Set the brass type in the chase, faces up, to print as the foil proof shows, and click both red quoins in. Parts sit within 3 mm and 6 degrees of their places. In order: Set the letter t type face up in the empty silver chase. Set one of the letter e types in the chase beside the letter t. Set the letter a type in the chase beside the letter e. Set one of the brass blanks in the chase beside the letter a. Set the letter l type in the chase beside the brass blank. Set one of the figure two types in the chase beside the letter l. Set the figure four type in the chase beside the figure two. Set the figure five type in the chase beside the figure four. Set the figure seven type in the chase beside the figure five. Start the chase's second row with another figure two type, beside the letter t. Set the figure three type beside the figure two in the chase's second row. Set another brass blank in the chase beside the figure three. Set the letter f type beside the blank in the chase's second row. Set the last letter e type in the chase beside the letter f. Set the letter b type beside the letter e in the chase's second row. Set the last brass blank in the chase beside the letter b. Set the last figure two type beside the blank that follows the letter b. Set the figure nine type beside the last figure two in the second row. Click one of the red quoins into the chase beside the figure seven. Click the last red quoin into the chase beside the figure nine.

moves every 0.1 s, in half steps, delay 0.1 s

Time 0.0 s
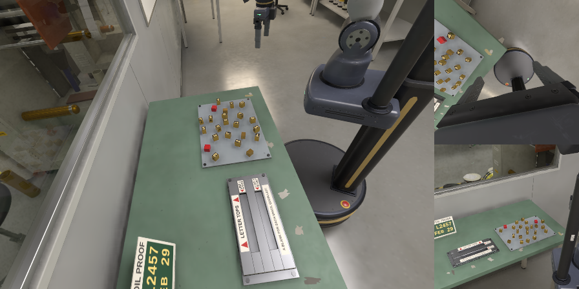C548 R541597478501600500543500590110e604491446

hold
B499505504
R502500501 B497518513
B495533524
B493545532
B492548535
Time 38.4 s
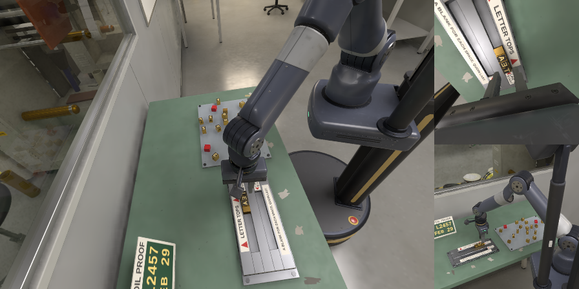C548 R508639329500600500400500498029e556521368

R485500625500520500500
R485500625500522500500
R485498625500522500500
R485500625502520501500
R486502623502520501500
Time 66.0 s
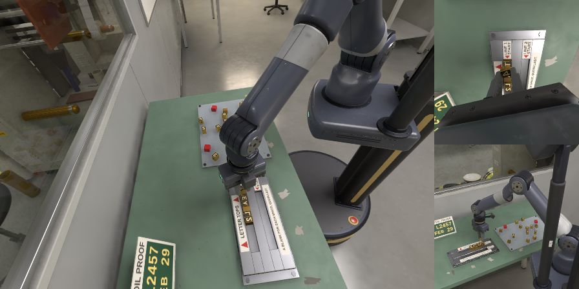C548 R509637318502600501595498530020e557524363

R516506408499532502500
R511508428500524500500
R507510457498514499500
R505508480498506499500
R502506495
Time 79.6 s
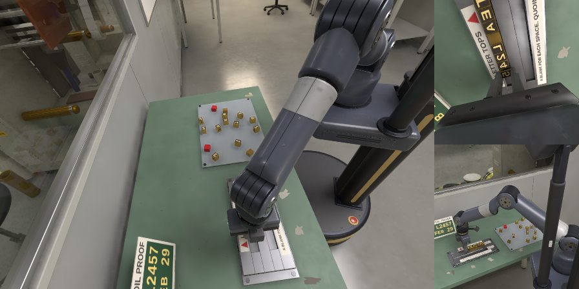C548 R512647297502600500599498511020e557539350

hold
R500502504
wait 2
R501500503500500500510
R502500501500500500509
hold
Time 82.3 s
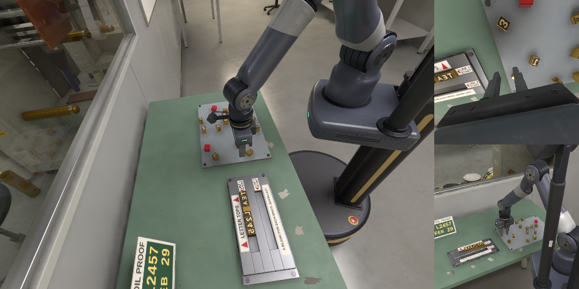C548 R510639366501600500480501598029e556511387

R497500613501420503500
R497502608502422501500
R497502607502424501500
R498506591502436501500
R500510568502452501500
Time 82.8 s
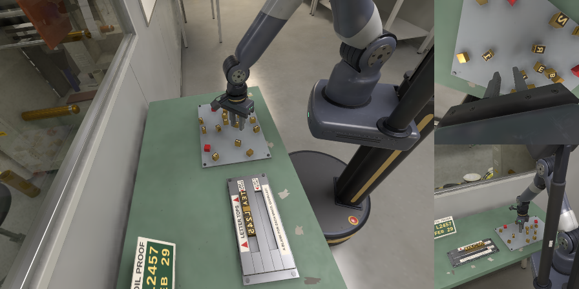C548 R509639399500600500416500554029e554509406

R501510542502468501500
R500508520500484500500
R501504507
hold
R502500501
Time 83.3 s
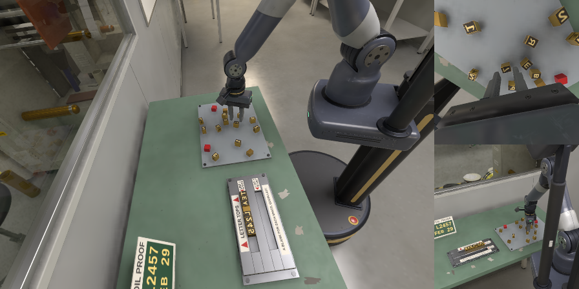C548 R508642407500600500407500536029e552510409

hold
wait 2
R502506501
R502514501
R502520501
R500518500
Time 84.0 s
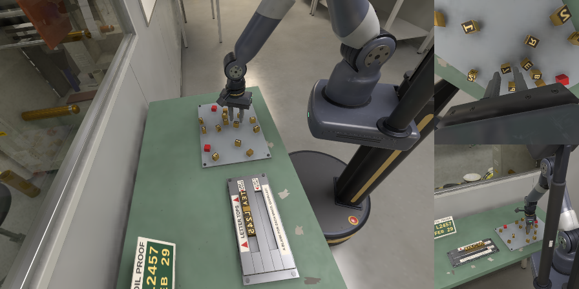C548 R509644407500600500407500536029e550512409

R500512500
R502508501
hold
hold
R502498501500500500471
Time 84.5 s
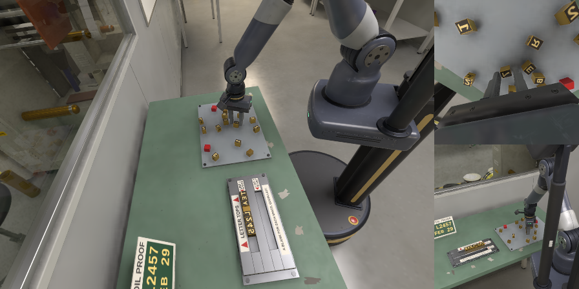C548 R508647407500600500407500536029e549513409

hold
hold
hold
hold
hold
R502492501
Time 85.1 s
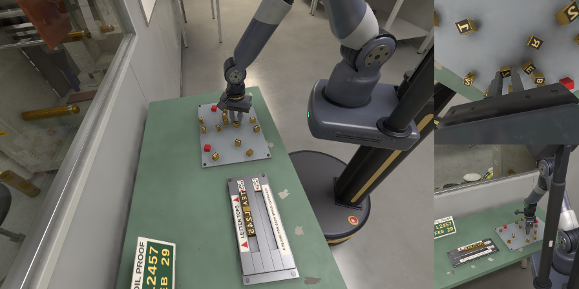C548 R508647407500600500407500536020e549513409

R502482501
R502470501
R502464496500504500500
R502462481500514500500
R504466462500526500500
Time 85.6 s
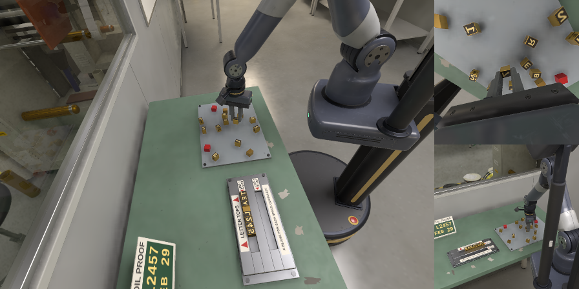C548 R508640406501600500408500538020e553510409

R504476434500544500500
R504488409500560500500
R506496395500572500500
R506498386497578501500
R505498383497580501500
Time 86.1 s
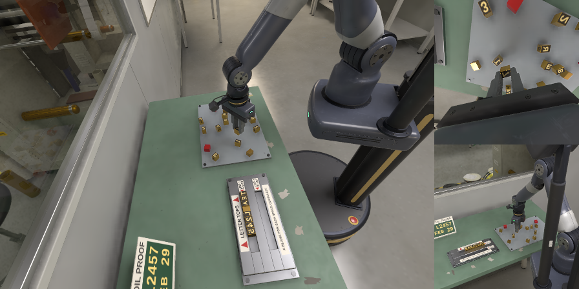C548 R509636380500600501445499583020e557508395

R507498384498580499500
R508500382498580499500
R507498384498580499500
R505498383498580499500
R504498385500580500500
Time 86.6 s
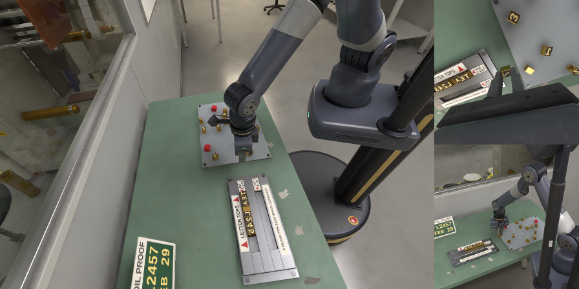C548 R510636348501600501516499599020e558514378

R506498386500580500500
R507498384497580501500
R505498383497582501500
R506498386500580500500
R506500386500580500500
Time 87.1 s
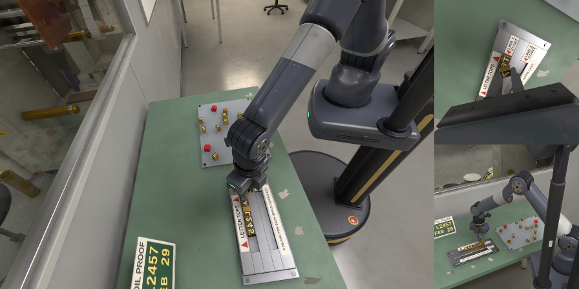C548 R511636319501600501575499567020e559521365

R506502391497576501500
R504506409497562501500
R503510431500548500500
R503510460500530500500
R501508483498514499500
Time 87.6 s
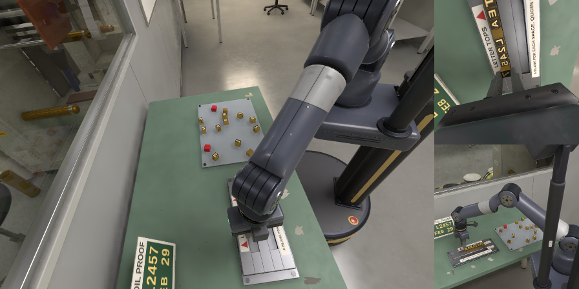C548 R512639294501600501599499515020e559535351

R500504496498506499500
R500502500
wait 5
R501498503
hold
hold
R501504503
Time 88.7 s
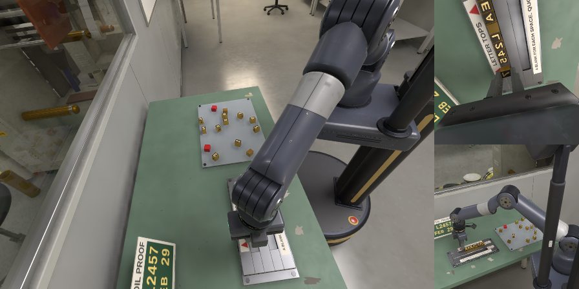C548 R512640293501600500599499511020e559537350

R501512503
R501518503
R501518503
R501516503
R501512503
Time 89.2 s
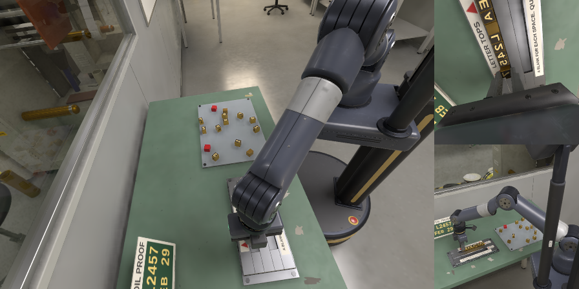C548 R512644293501600500599499511020e558540349

R501510503
R500510504
R501506507
R501502507499500502500
R500500504
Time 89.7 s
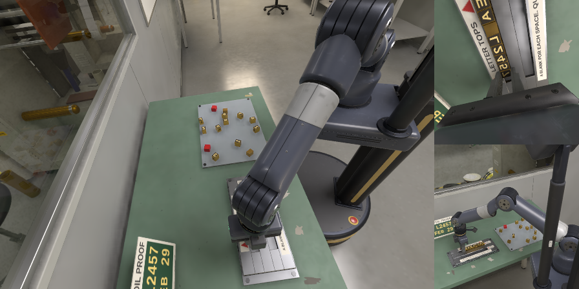C548 R512647294501600500599499511020e557541349

hold
hold
R501500503500500500510
R501498503500500500509
hold
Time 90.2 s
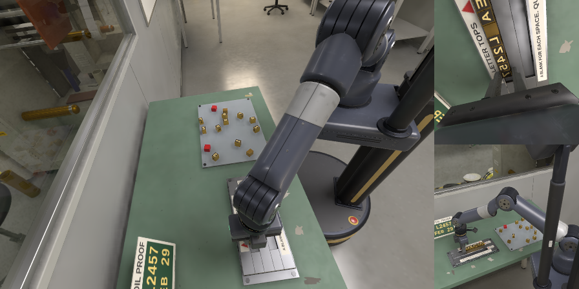C548 R512647294500600500599500511030e557540349

hold
R502492501
R502486501
R501476503
R499470506500498500500
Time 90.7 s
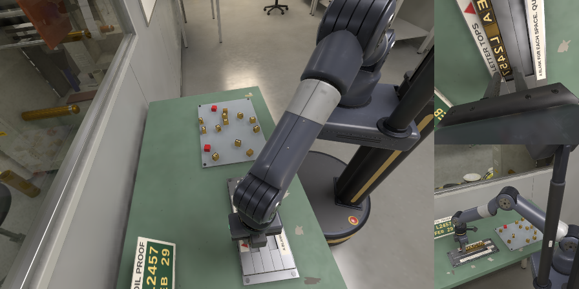C548 R512645294500600500599500511029e558539349

R494470523500490500500
R486474544500482500500
R478482571500472500500
R469490596500460500500
R461496614502452501500
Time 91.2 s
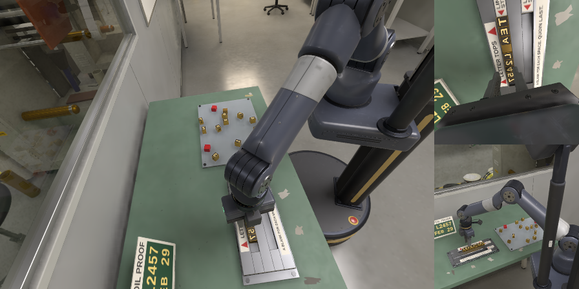C548 R508639306500600500596500528029e557532355

R460498622502448501500
R459500624500448500500
R458500626500446500500
R457498628500446500500
R459498624502446501500
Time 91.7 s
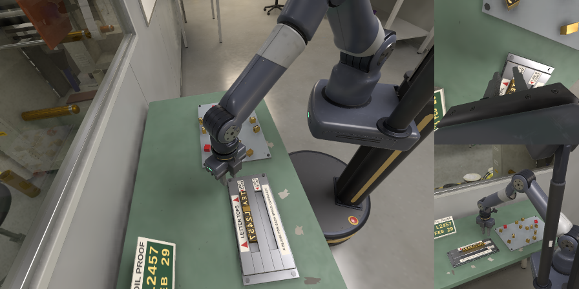C548 R496639343501600499568500573029e550522376

R459498624502446501500
R459498624500448500500
R460498627500446500500
R461500625502446501500
R460500622502448501500
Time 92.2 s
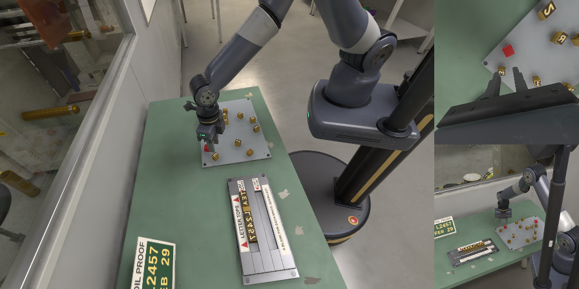C548 R485639374501600500529500596029e544521390

R461502614502450501500
R468506600502456501500
R477510575500468500500
R487510547500480500500
R494506522502490501500
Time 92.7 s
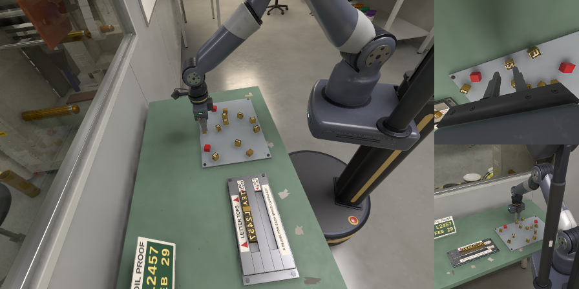C548 R476641400501600500490500599029e538524405

R498504508
hold
hold
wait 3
R504498500
hold
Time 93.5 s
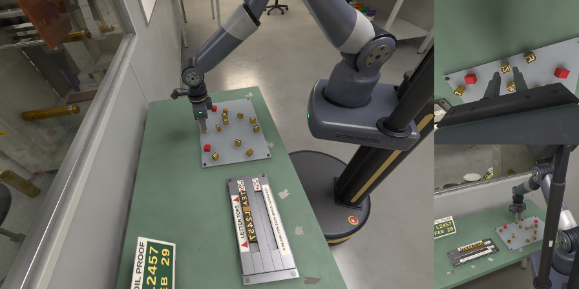C548 R476642401501600501488499599029e538525406

hold
hold
R502508501
R502516501
R502518501
R502516501
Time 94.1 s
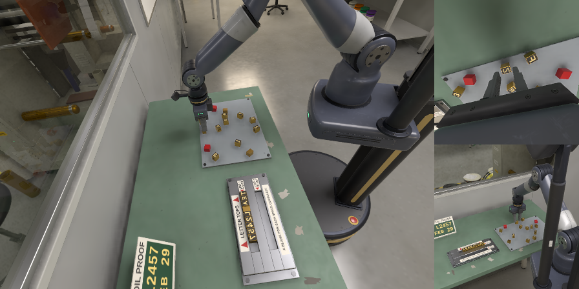C548 R476644401501600501488499599029e537526405

R502512501
R502508501
hold
hold
R502498501499500502471
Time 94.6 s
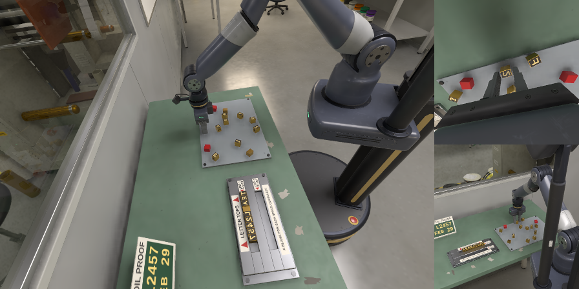C548 R476647401501600501488499599029e536528405

hold
hold
hold
hold
hold
R504490502
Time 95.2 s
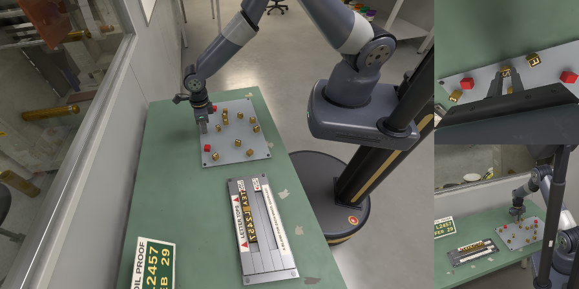C548 R476647401500600501488499599020e536528405

R504480502
R502468501
R503462497500502500500
R512458483500510500500
R523464469500520500500
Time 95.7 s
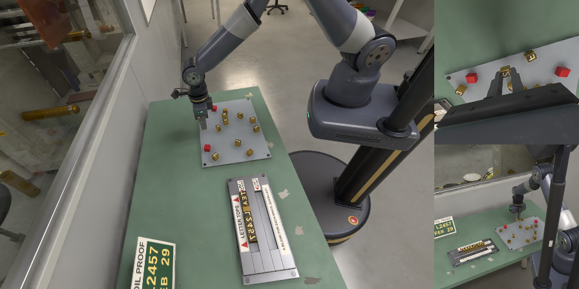C548 R476640400500600501490499599020e538524405

R537476444500534500500
R547490425498546499500
R557496409498554499500
R561496405500558500500
R563498401500562500500
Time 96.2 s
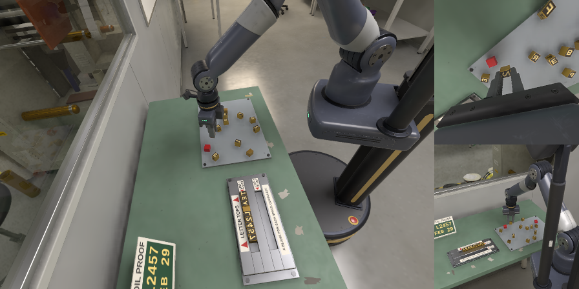C548 R489636378501600501534499594020e547517394

R562498403498562499500
R562498403498562499500
R560498402500562500500
R562498403500562500500
R562498403498562499500
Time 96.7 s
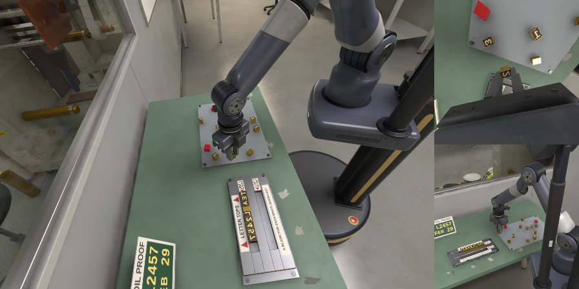C548 R506636351501600501580499560020e555515380

R561500405498560499500
R557504409500556500500
R548508423500548500500
R537510442498538499500
R523510464498524499500
